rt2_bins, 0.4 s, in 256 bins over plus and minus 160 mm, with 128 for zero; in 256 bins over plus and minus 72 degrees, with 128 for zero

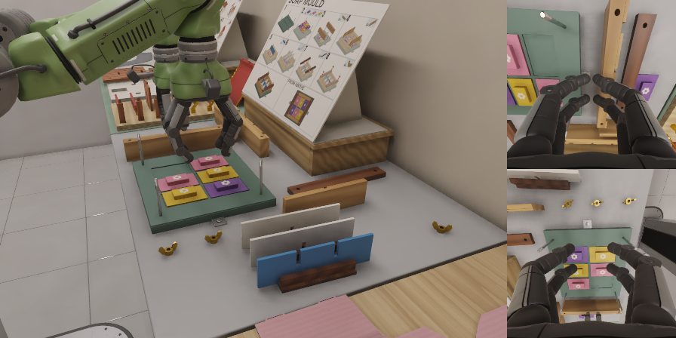R 408 -147 135, -1 0 -100, -100 0 1, 48, tips 18 -32 147, 18 32 146, -18 32 147, -18 -32 147. L 410 124 84, 0 1 -100, -1 100 1, 3, tips 18 9 147, 18 -10 147, -18 -9 147, -18 10 147. Base. Camera 256 -749 407, 33 83 -45, 93 -38 -1

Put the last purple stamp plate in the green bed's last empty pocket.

0 128 128 128 128 128 128 159 128 128 128 128 128 128 128 128 128 128 128 128 130 136 129 128 128 139 201 128 140 128 128 116 128 128 115 128 128 140 128 128 128 128
